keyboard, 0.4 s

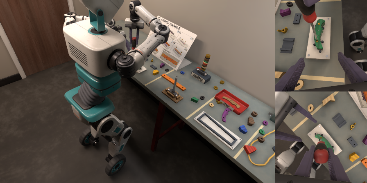R 6 687 1227, 0 100 0, 99 0 -15, 33. L -57 818 1271, 44 82 -36, -63 0 -78, 90. Base. Camera 889, 3 70 72, 100 -5 0

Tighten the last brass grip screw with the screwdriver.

R> a2 r1 w1 e45 x33
